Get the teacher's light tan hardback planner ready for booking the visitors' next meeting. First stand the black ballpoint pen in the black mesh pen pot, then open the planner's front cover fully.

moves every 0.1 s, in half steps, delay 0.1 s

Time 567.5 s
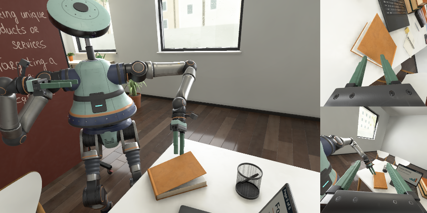C522 R414535425598507518519487403080e326593433 L512621421492574433444442441040e537547522

L484468497499516486500
L491482498498510493500
hold
hold
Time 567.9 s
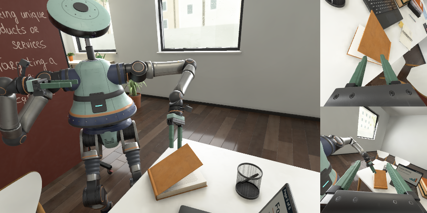C522 R414535425598507518519487403080e326593433 L509613421492575434431448450040e537546523

hold
L493490499501506493500
L483474496502514486500
L468458491502520478500
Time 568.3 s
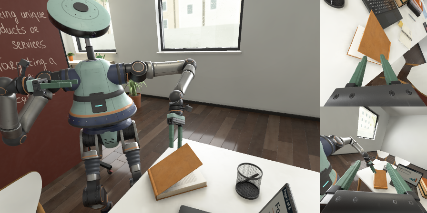C522 R414535425598507518519487403080e326593433 L508613421492575434429449451040e537546523

L458450488503522474500
L448448485506522471500
L439454480507520470496e503540419
L431474471509520468500e496550390
